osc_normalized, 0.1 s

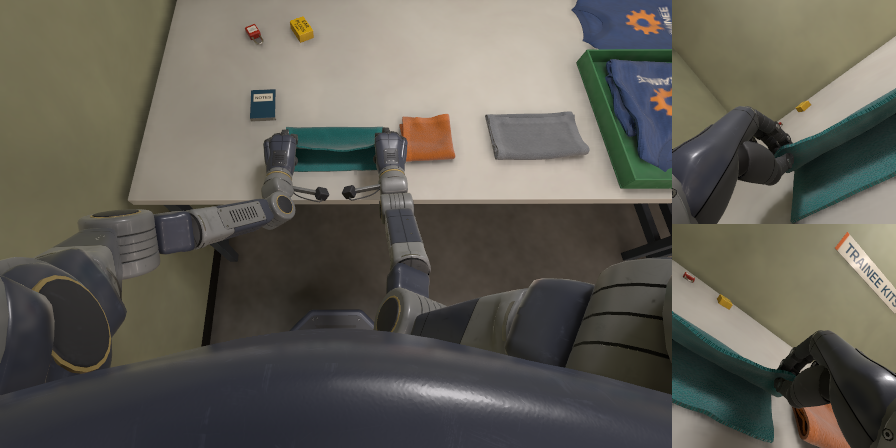R 598 -114 56, 65 0 -76, 76 1 65, 0, tips 16 44 123, 19 58 126, 4 57 125, -12 51 122, -27 53 109. L 593 116 56, 64 -1 -77, -77 0 -64, 0, tips 16 -44 122, 23 -58 126, 4 -56 125, -13 -52 122, -27 -53 109. Base. Head 0 69. Camera 90 1 795, 36 0 -93, 0 -100 0

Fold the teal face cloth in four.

[-0.030, 0.000, -0.030, 0.000, 0.000, 0.000, 1.00, 0.000, 0.000, 0.000, 0.000, 0.000, 0.000, 0.000, 0.000, 0.000, 0.000, 0.000, 0.000, 0.000, 0.000, 0.000, -0.028, 0.000, -0.031, 0.000, 0.000, 0.000, 1.00, 0.000, 0.000, 0.000, 0.000, 0.000, 0.000, 0.000, 0.000, 0.000, 0.000, 0.000, 0.000, 0.000, 0.000, 0.000, 0.000, 0.000, 0.000, 0.000, 0.000]
